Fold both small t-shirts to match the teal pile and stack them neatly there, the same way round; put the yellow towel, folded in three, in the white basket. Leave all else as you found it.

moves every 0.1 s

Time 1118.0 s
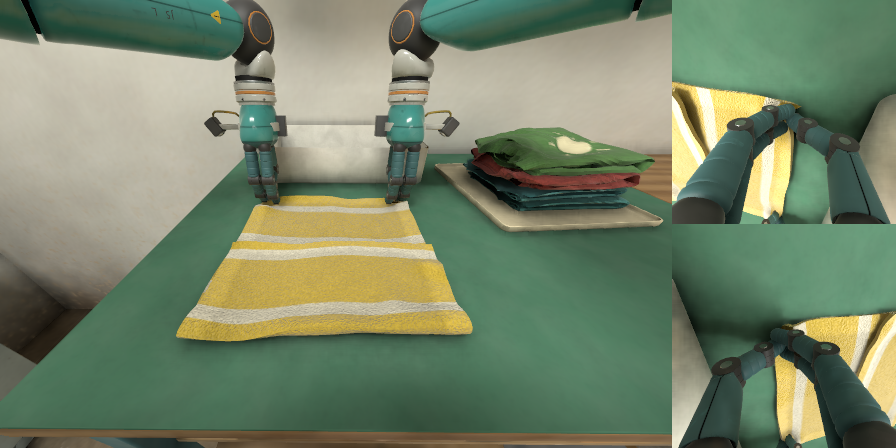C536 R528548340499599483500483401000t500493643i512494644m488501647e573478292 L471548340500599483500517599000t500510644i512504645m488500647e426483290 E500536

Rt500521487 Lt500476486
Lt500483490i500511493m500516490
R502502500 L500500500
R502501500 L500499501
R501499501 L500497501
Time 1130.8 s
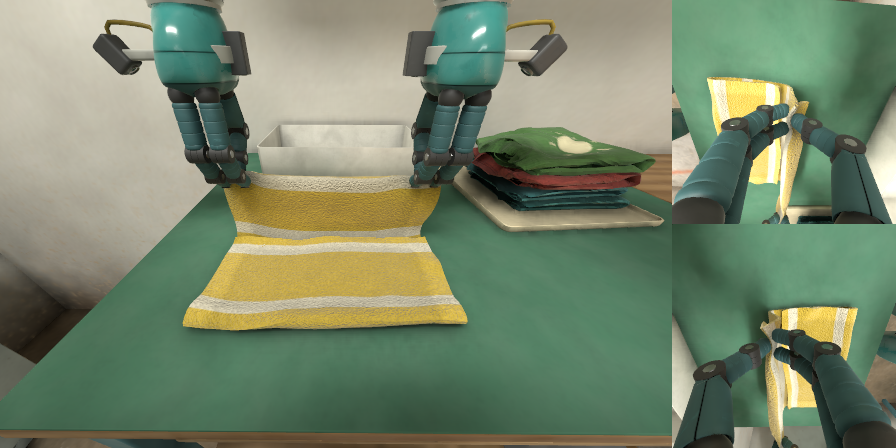C536 R528527310500600501500501400000t500478643i512495644m488495644e598464285 L470527311500600501500499600000t500516644i512499646m488499646e401474282 E500536

R501503485501500500500 L500503485501500500500
R501505485 L500505485
R500507485501500500500 L500506485501500500500
R499508485501500500500 L500507485
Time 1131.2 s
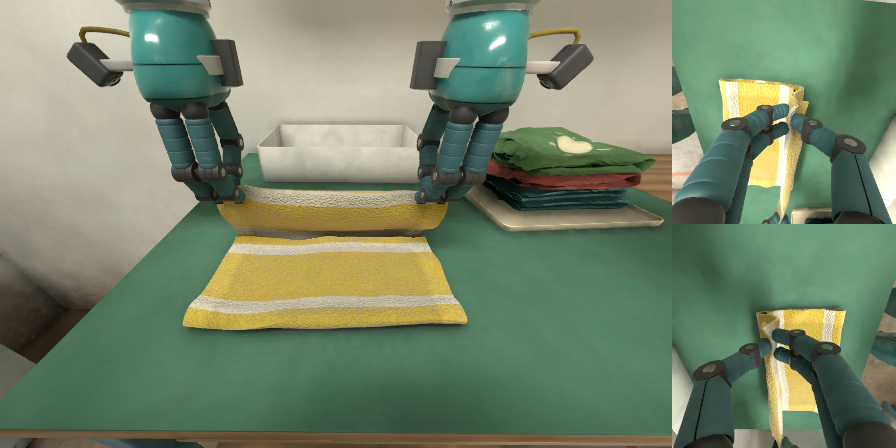C536 R528529303500600502500502400000t500478643i512495644m488495644e600465283 L470529305500600502500498600000t500516644i512499646m488499646e399476281 E500536

R500508485501500500500 L500508485501500500500
R500508486 L500509486
R500509487 L500509487501500500500
R500510488 L500510488
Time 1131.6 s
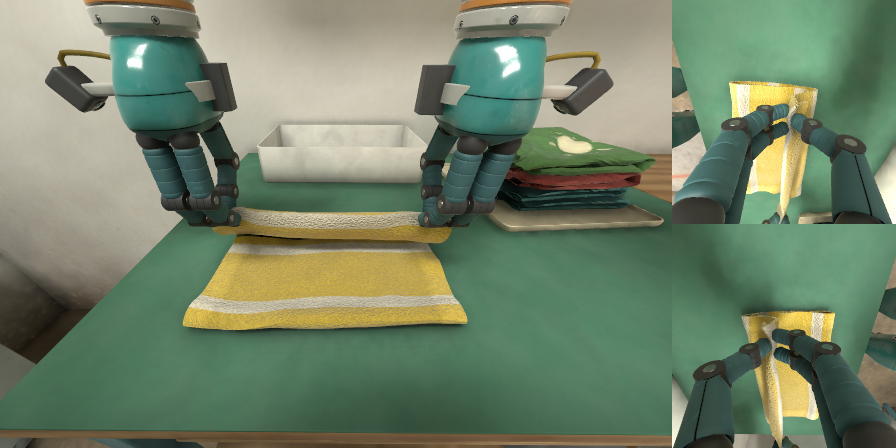C536 R528533297500600503500503400000t500478643i512495644m488495644e601467283 L470533299500600504500496600000t500516644i512499646m488499646e397478279 E500536

R500510488 L500510489
R500511489 L500511488
R500512489 L500512488
R500512489 L500512489499500500500
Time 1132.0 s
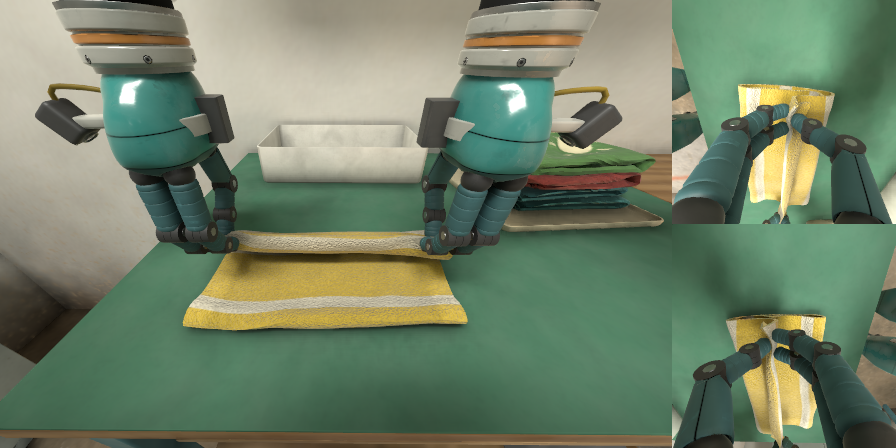C536 R528537293500600503500503400000t500478643i512495644m488495644e601470282 L470537294500600504500496600000t500516644i512499646m488499646e397481278 E500536

R500511489 L500512490
R500510490499500500500 L500510491498500500500
R500509492498500500500 L500508492498500500500
R500507494498500500500 L500507494
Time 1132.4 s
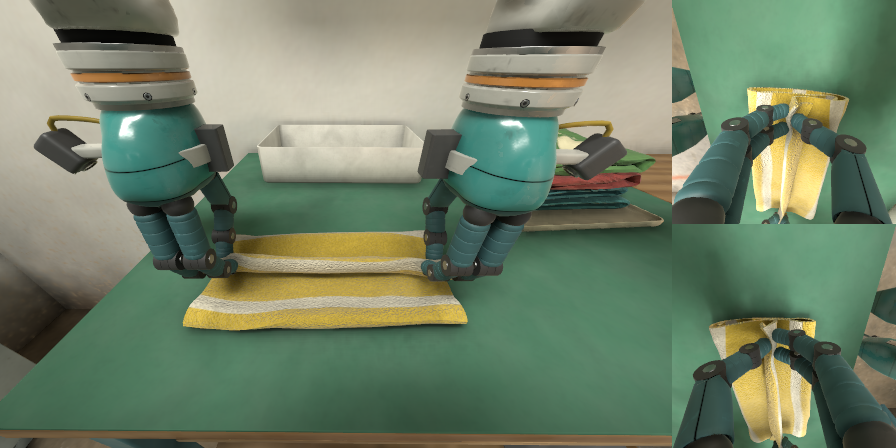C536 R528542289500600501500501400000t500478643i512495644m488495644e601473282 L470542290500600501500499600000t500516644i512499646m488499646e396484277 E500536

R500505497 L500505496499500500500
R500502499499500500500
hold
hold
R500500500
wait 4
